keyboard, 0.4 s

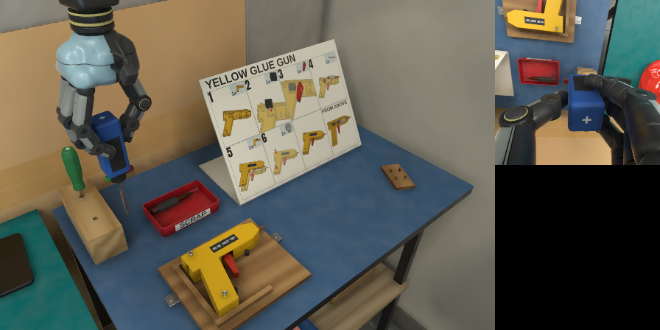R -231 370 574, -6 100 -4, -76 -7 -64, 36, tips 0 -24 175, 30 19 177, 0 35 179, -30 17 176. Camera 1407, 0 60 80, 100 1 0

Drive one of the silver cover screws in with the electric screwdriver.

> d86 f13 s32 j1 x15 index 0 -1 0 middle 0 -1 0
